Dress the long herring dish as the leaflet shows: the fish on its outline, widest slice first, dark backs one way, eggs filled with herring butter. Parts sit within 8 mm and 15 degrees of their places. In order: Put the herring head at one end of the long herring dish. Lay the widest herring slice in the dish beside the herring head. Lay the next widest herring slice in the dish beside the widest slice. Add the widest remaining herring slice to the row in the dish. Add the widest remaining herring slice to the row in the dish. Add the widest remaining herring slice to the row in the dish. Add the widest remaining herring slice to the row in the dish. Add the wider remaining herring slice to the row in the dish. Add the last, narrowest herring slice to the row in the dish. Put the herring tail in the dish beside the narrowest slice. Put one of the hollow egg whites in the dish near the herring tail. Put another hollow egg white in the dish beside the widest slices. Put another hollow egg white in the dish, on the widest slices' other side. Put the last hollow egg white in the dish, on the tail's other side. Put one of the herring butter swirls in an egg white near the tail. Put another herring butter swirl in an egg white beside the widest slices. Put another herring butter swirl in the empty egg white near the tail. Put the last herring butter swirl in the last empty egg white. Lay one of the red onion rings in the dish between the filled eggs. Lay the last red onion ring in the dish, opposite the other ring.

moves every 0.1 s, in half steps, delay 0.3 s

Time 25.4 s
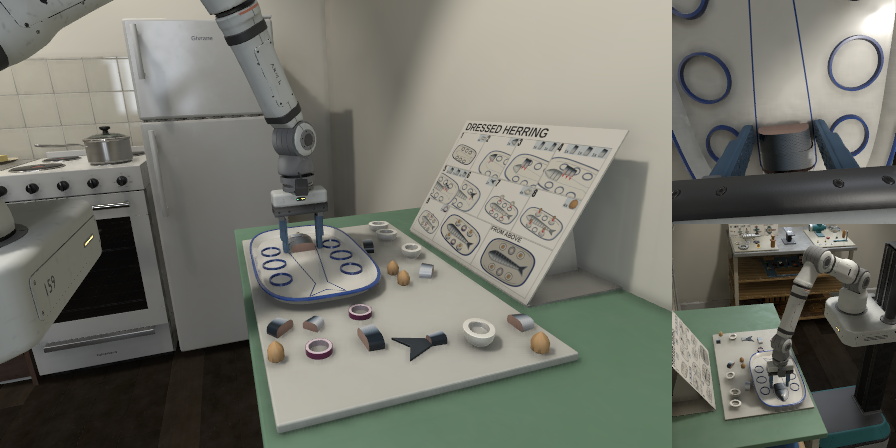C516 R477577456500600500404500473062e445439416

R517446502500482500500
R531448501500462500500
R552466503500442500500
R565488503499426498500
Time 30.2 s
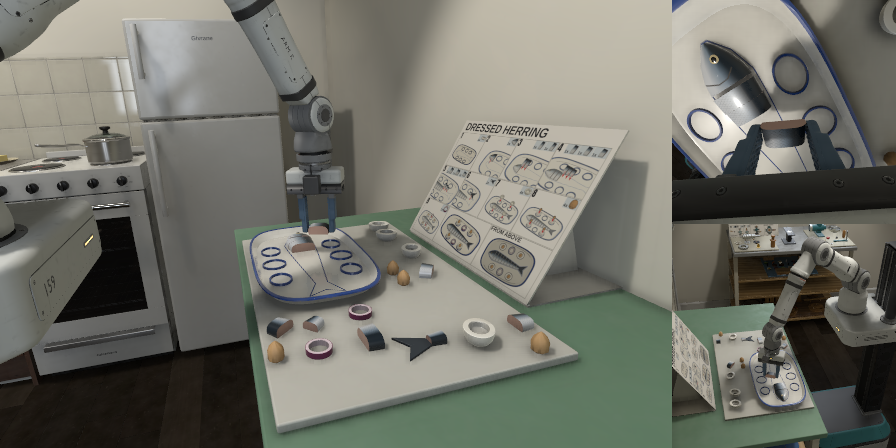C516 R485566452500600500600500491046e447433410

R489502499500482500500
hold
hold
hold
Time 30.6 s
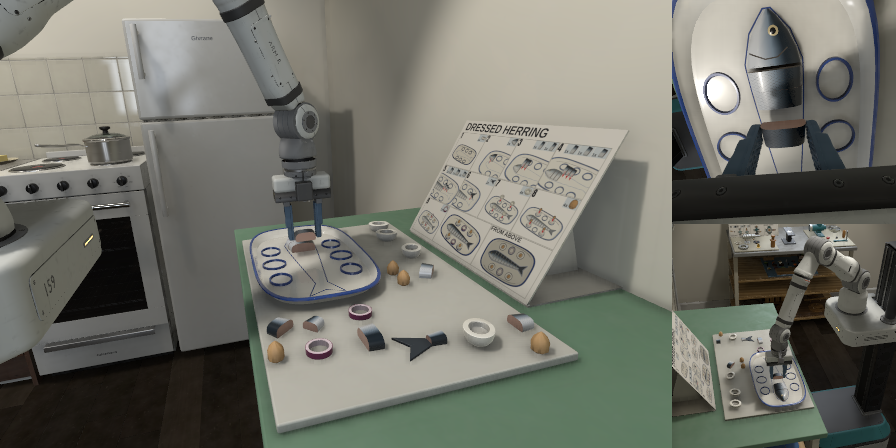C516 R479568451500600500597500526046e445431411

R500512497
R500524497
R500534497
R500534500
R498526504
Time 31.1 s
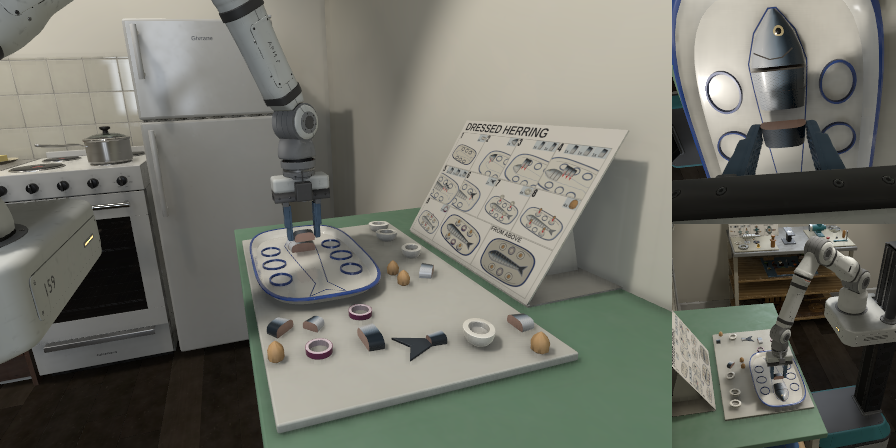C516 R478569451500600500596500527046e445432411

R498516507
R498508507
R500504503500500500515
hold
